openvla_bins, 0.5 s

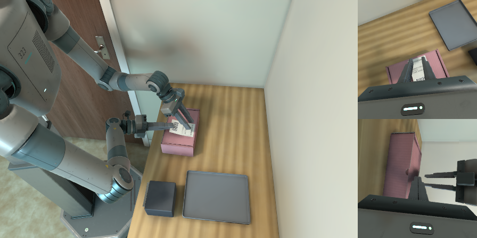R -40 33 1139, 97 -2 26, 21 -57 -80, 0. L 47 23 1106, 51 67 54, -37 74 -56, 30. Base. Camera 1794, -5 -62 -78

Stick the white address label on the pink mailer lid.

128 129 128 128 128 128 0 128 128 128 128 128 129 59 128 128 128
